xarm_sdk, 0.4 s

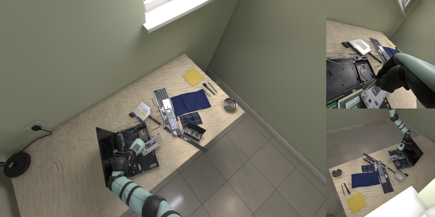R 426 30 878, 5 -9 -99, 37 -92 11, 0, tips 15 40 124, 21 53 125, 5 53 125, -12 43 55, -28 40 51. Base. Camera 246 -34 1778, 31 -22 -93, -59 -81 0
arm.set_servo_cartesian([426.3, 30.0, 878.4, 173.9, -0.7, 22.0])
arm.set_gripper_position(0)
arm.move_thumb(15.3, 39.6, 124.0)
arm.move_index(20.9, 53.2, 125.4)
arm.move_middle(5.0, 53.3, 125.1)
arm.move_ring(-11.8, 43.2, 55.2)
arm.move_little(-27.8, 40.2, 50.6)
base.move(0.0, 0.0, 0.0)

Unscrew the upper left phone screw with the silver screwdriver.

arm.set_servo_cartesian([424.9, 31.5, 876.4, 172.9, -0.5, 31.6])
arm.move_thumb(17.4, 56.0, 117.9)
arm.move_index(20.0, 41.4, 120.4)
arm.move_middle(5.0, 46.7, 121.9)
arm.move_ring(-11.8, 43.2, 55.1)
arm.move_little(-27.6, 40.3, 50.5)
